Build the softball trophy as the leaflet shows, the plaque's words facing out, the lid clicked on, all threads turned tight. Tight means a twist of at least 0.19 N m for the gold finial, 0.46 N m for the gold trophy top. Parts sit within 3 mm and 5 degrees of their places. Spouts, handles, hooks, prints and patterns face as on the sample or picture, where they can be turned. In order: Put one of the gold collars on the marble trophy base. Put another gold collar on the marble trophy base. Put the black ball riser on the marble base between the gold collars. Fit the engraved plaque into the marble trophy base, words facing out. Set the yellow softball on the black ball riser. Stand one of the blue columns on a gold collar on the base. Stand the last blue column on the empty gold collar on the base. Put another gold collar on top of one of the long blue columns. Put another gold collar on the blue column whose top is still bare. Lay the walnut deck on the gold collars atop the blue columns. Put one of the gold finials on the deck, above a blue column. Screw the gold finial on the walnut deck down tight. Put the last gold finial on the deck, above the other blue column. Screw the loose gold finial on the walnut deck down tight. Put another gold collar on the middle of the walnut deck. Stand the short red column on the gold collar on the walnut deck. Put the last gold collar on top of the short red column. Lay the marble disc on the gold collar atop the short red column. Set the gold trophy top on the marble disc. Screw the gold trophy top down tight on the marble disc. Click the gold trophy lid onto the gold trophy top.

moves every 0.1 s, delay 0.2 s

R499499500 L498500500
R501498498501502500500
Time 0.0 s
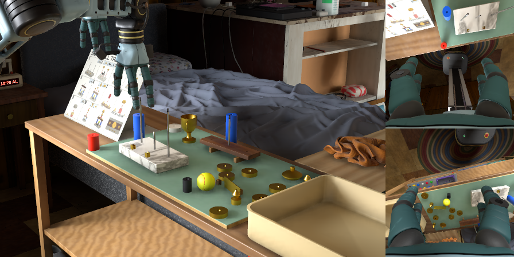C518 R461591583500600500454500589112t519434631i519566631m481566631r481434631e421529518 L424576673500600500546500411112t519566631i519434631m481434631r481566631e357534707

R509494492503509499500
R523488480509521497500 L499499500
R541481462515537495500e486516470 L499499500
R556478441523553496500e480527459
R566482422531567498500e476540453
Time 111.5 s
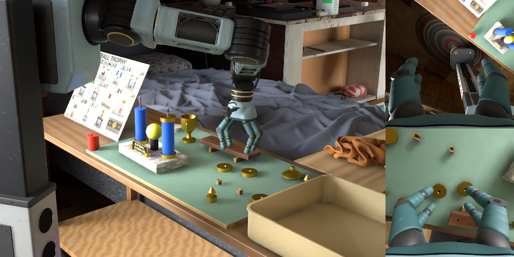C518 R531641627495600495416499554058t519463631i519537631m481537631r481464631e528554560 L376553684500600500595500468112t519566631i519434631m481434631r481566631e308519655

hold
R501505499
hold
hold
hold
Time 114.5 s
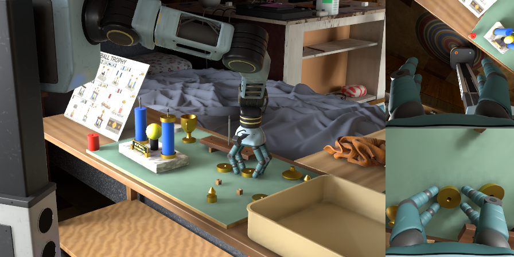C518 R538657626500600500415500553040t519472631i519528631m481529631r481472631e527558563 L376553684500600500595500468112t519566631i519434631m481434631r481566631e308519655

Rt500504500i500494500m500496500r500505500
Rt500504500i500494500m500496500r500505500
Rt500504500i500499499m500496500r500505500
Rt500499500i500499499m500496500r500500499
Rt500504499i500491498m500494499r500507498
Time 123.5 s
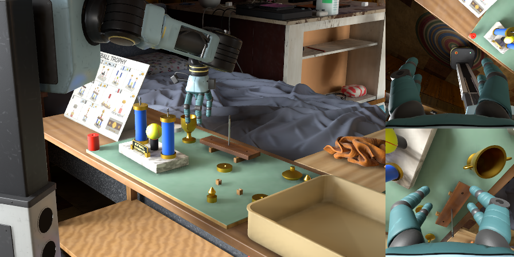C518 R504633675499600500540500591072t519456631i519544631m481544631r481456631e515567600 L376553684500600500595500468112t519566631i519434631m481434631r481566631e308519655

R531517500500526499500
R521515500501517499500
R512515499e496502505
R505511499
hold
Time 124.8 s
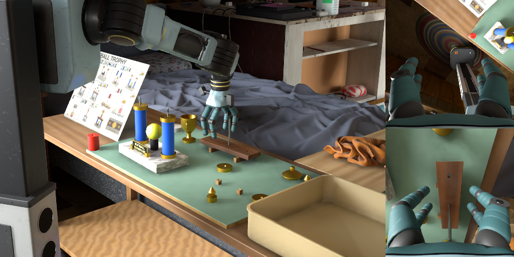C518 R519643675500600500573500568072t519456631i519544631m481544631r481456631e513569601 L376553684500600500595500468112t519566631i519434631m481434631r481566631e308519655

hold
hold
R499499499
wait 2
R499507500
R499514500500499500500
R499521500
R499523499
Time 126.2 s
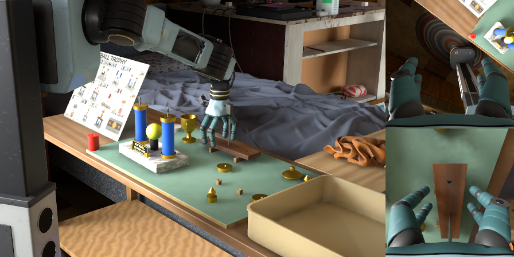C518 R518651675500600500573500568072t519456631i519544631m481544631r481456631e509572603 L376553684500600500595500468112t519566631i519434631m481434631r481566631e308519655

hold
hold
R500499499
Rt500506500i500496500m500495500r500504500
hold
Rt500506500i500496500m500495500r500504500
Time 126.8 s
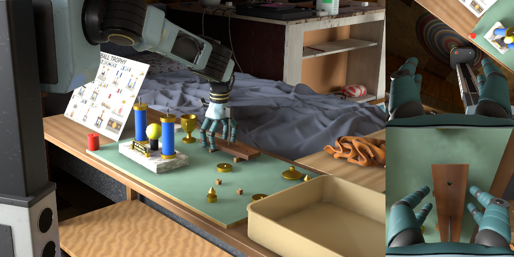C518 R518653676500600500573500568071t519456631i519544631m481544631r481456631e508573603 L376553684500600500595500468112t519566631i519434631m481434631r481566631e308519655

Rt500505500i500496500m500495500r500504500
Rt500505500i500495500m500495500r500505500
Rt500505500m500495500
Rt500505500i500495500m500495500r500505500
Rt500501500i500495500m500499500r500505500
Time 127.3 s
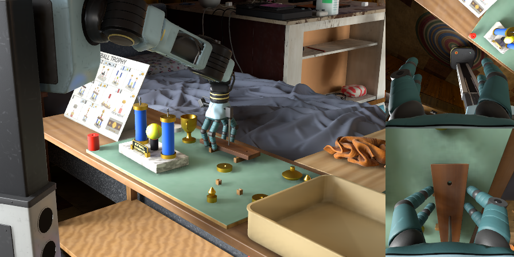C518 R518653676500600500573500568056t519465631i519538631m481537631r481462631e508573603 L376553684500600500595500468112t519566631i519434631m481434631r481566631e308519655

Rt500499500i500500499r500505500
Rr500501500
Rt500511498i500485497m500484497r500515497
Rt500522495i500468492m500468492r500531491
R499497499t500528491i500458485m500458484r500541483
R499488499
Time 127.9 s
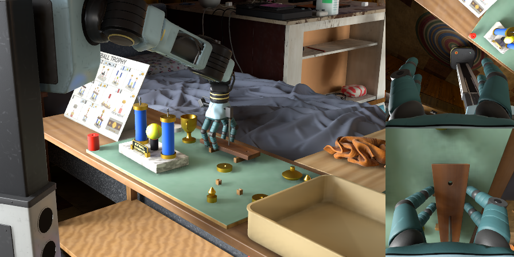C518 R518653676500600500573500568053t519467631i519536631m481535631r481466631e508573603 L376553684500600500595500468112t519566631i519434631m481434631r481566631e308519655

R498477498
R493464497
R483454496500501500500
R468451494500502500500
R453451492500503500500e512487491
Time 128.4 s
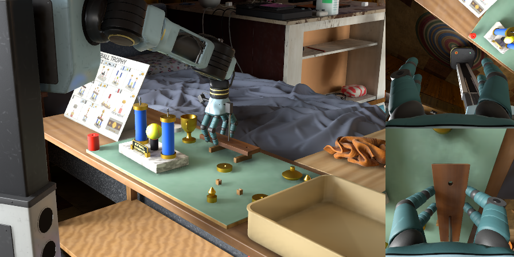C518 R518648676500600500573500568049t519469630i519534631m481533631r481468631e511571602 L376553684500600500595500468112t519566631i519434631m481434631r481566631e308519655

R442453490500503500500e509488495
R436454489499504501500
R434455488499504501500
R433454488499504501500
R433454488499504500500
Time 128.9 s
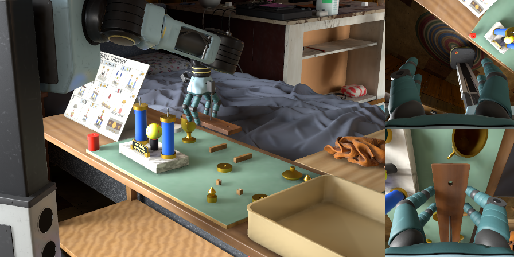C518 R502630673501600501575499566049t519469630i519534631m481533631r481468631e516567598 L376553684500600500595500468112t519566631i519434631m481434631r481566631e308519655

R433455488
R435456488499503500500
R439460489499503500500
R448470490499503501500e485495522
R459482492
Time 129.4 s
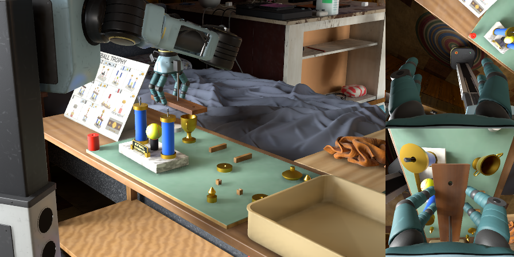C518 R477614669501600501579499562049t519469630i519534631m481533631r481468631e514565602 L376553684500600500595500468112t519566631i519434631m481434631r481566631e308519655

R473499494
R485511497500501500500
R493513498
hold
hold
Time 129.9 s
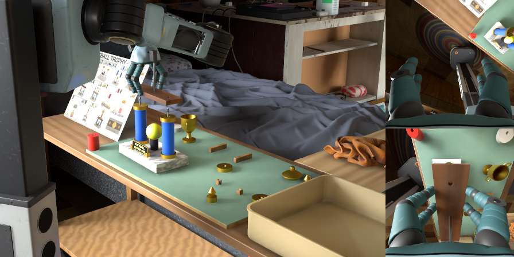C518 R462608667500600500580500560049t519469630i519534631m481533631r481468631e509564608 L376553684500600500595500468112t519566631i519434631m481434631r481566631e308519655

hold
hold
hold
R501503498499499500500
R501507497499498500500
R500511497
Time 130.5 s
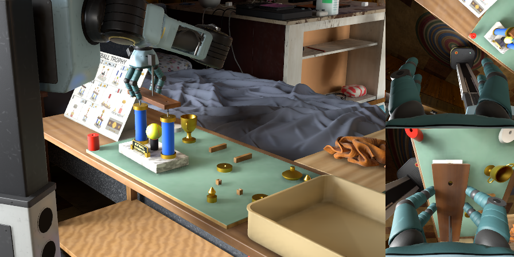C518 R461610667500600500581500559049t519469630i519534631m481533631r481468631e509565608 L376553684500600500595500468112t519566631i519434631m481434631r481566631e308519655

R500512498
R500513498
R500513499
R500513499
R500512499
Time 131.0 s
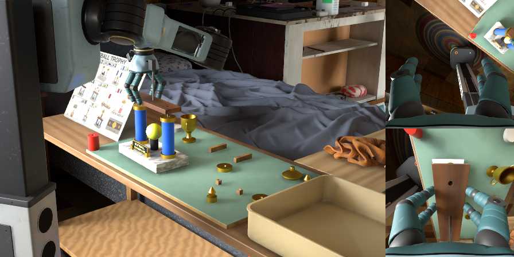C518 R461615666500600499579500561049t519469630i519534631m481533631r481468631e509567607 L376553684500600500595500468112t519566631i519434631m481434631r481566631e308519655

R500509499
hold
hold
hold
Rt500520495i500468490m500468490r500531490
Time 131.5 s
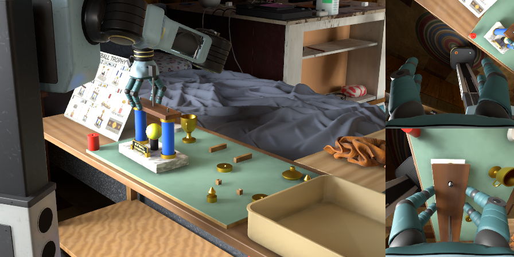C518 R461618666500600499580500561049t519469630i519534631m481533631r481468631e508568607 L376553684500600500595500468112t519566631i519434631m481434631r481566631e308519655

Rt500507499i500489498m500489498r500511498
Rt500499500i500501500m500501500r500499500
Rt500497500i500503500m500503500r500497500
Rt500495500i500505500m500505500r500495500
Rt500487500i500511500m500512500r500487500
Rm500510500r500489500
Rt500493500i500505500m500506500r500493500
Rm500501500
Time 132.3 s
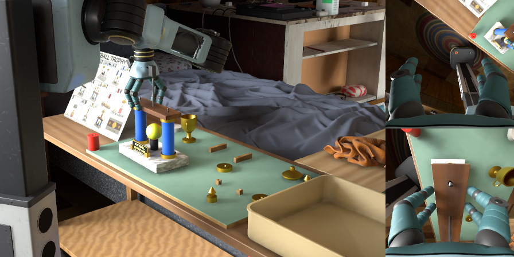C518 R461619666500600499580500561062t519462630i519540631m481540631r481462631e508569607 L376553684500600500595500468112t519566631i519434631m481434631r481566631e308519655

hold
R500498498
R500489498t499500501
R501477498
R504460497500498500500
R508449494500495500500
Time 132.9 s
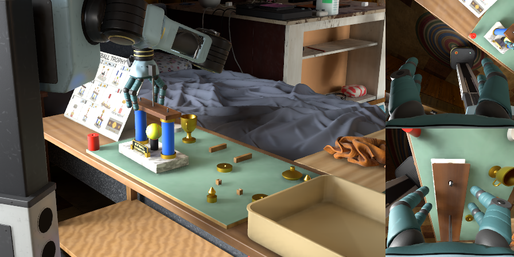C518 R461617666500600499579500561074t519455631i519545631m481545631r481455631e508568607 L376553684500600500595500468112t519566631i519434631m481434631r481566631e308519655

R517451488500489500500
R527461482500483500500e520481484
R539481473500475500500e528484468
R549498465500469500500
R555511457500463500500
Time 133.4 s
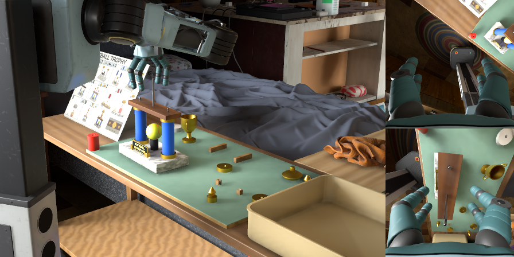C518 R467601663500600500572500569074t518455631i519545631m481545631r481455631e512563605 L375553684500600500595500468112t519566631i519434631m481434631r481566631e308519655

R558517452500459500500
R556520447499457500500
R553521443499456499500
R549521439499455499500
R545521436499455500500
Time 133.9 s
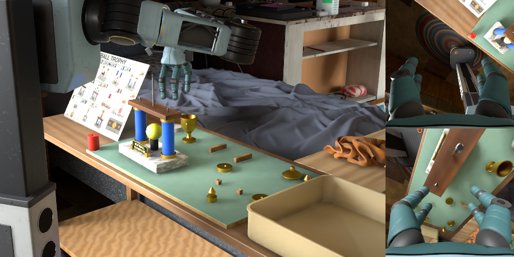C518 R487606647500600501530499595074t518455631i519545631m481545631r481455631e524558583 L376553684500600500595500468112t519566631i519434631m481434631r481566631e308519655

R540521433499455500500
R535521431499455500500
R530521428499455500500
R525520426499455500500
R520520425499456500500e474452443
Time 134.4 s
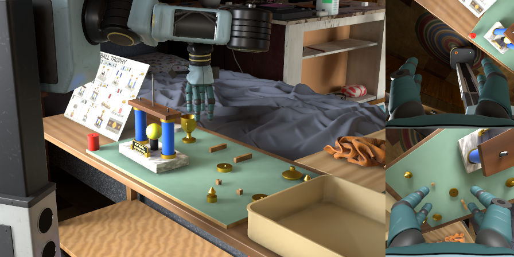C518 R503614623500600501472499596074t518455631i519545631m481545631r481455631e528546554 L376553684500600500595500468112t519566631i519434631m481434631r481566631e308519655

R516520426500458500500e470454451
R511527432500463500500e473465462
R508536442500469500500e483476480
R505548457499477500500e498495498
R503556471499484499500e510511512
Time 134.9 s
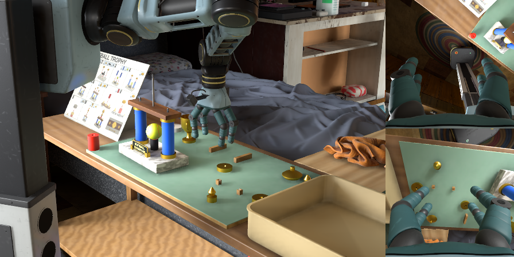C518 R511623596500600501426499568074t518455631i519545631m481545631r481455631e518528532 L376553684500600500595500468112t519566631i519434631m481434631r481566631e308519655

R501553483e514521516
R499543491e513522516
R499526495
R498513497
R499504498500500500500
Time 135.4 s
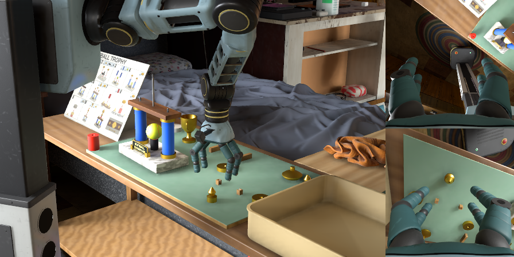C518 R512642587500600500416500554074t518455631i519545631m481545631r481455631e520530534 L376553684500600500595500468112t519566631i519434631m481434631r481566631e309519655

R499501499
hold
hold
hold
hold
R499509500t500511500i500487501m500488500r500512500
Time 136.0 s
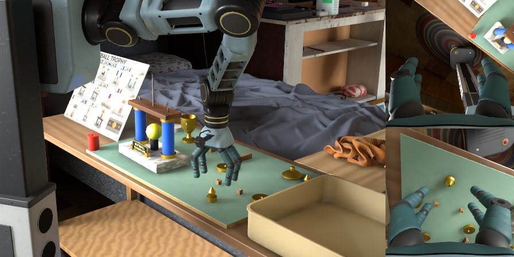C518 R512644586500600500416500554074t518455631i519545631m481545631r481455631e521532535 L376553684500600500595500468112t519566631i519434631m481434631r481566631e309519655

R498518500
R498528500t500511500i500488500m500488500r500512500
R499531500t500502500i500496500m500496500r500504500
R499529500t500512498i500483497m500483497r500517497
R499523499t500504499i500495499m500495499r500505499
R499514500t500514497i500480495m500480495r500520495
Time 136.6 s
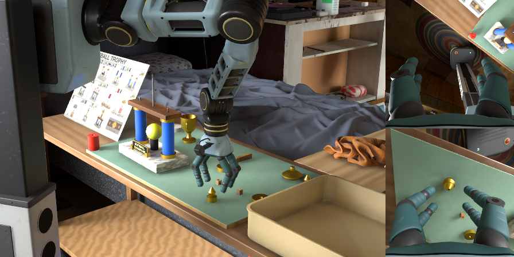C518 R512651586500600500416500554051t518466631i519533631m481533631r481467631e523537538 L376553684500600500595500468112t519566631i519434631m481434631r481566631e309519655

R499507499t500499501i500503501m500503501r500497501
hold
Rr500491502
Ri500505501
hold
